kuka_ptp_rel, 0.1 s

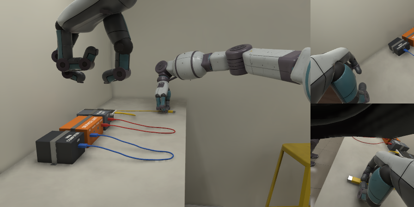R joints -35 100 49 42 145 -98 -101, 517 -848 -1, -14 12 -98, 46 89 4, 0, tips 24 46 133, 28 66 136, 9 55 92. L joints 152 36 -94 109 82 -76 63, 724 6 275, 0 0 -100, -98 22 0, 16, tips 24 -32 133, 25 -84 135, 9 -54 93. Torso joints 318. Base. Camera 642 444 337, -5 -97 -22, -100 5 0

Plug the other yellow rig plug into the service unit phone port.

R: PTP_REL {A1 1.75, A2 -0.73, A3 0.19, A4 1.09, A5 -1.23, A6 0.08, A7 1.68}
R: SET_middle({middle_x 0.0, middle_y 0.0, middle_z -1.1})
L: PTP_REL {A1 0.02, A2 0.05, A3 0.01, A4 0.06, A5 0.00, A6 -0.01, A7 0.02}
L: GRIP(16.6)
